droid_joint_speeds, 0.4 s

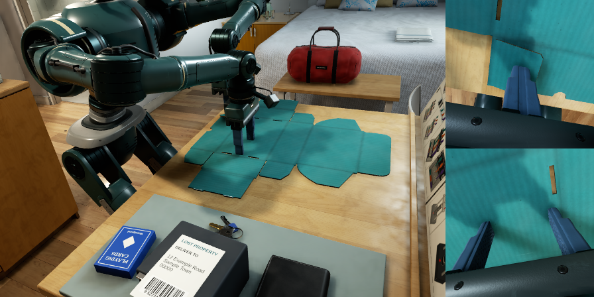R joints 93 24 -102 97 -89 79 -107, 450 -65 15, 1 0 -100, -1 -100 0, 68. L joints 98 29 -102 119 -88 79 -91, 350 67 34, 0 0 -100, -1 -100 0, 0. Torso joints 347. Base. Camera 743 -763 450, -39 77 -51, 91 41 -8

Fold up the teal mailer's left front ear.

[0.00, 0.00, 0.00, 0.00, 0.00, 0.00, 0.00, 0.38, 0.12, 0.39, 0.06, 0.10, 0.13, 0.12, -0.30, 1.00, 0.000, 0.000, 0.000, 0.000]
